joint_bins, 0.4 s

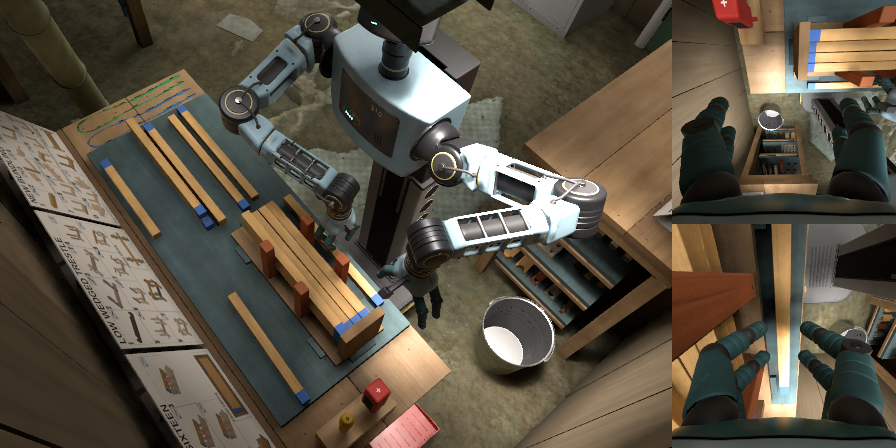R joints 82 -3 -103 104 79 -80 -70, 269 96 125, 0 -1 -100, -100 2 0, 33, tips 19 -25 131, 19 25 131, -19 25 131, -19 -25 131. L joints 27 115 -9 123 -61 94 -67, 332 381 372, 0 0 -100, -5 -100 0, 112, tips 19 66 131, 19 -66 131, -19 -66 131, -19 66 131. Torso joints 802. Base. Camera 764 591 1414, -35 -35 -87, -77 64 5

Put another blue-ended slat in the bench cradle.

119 126 118 119 119 136 126 76 128 128 128 128 128 128 128 128 128 128 128 128 128 128 128 128 128 128 128 255 128 128 128 128 128 128 128 128 128 128 128 128 128 128 128 128
